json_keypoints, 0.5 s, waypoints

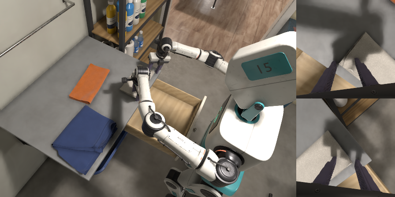R 608 -245 190, 17 5 -98, -67 -72 -16, 55. L 591 -25 189, 12 -9 -99, 79 -59 15, 55. Base. Camera 262 584 1201, 21 -52 -83, -84 -53 12
{"right": {"points": [587.2, -251.4, 307.9, 633.1, -217.9, 195.8, 582.8, -271.9, 184.0]}, "left": {"points": [576.0, -13.6, 307.4, 620.4, -47.2, 194.7, 560.9, -2.5, 183.1]}, "base": [0.0, 0.0, 0.000]}

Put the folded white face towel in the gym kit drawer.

{"right": {"points": [588.2, -252.0, 304.8, 632.4, -220.2, 192.3, 585.5, -270.6, 181.2]}, "left": {"points": [575.6, -14.5, 303.4, 617.4, -46.5, 190.2, 563.2, -5.0, 179.5]}}
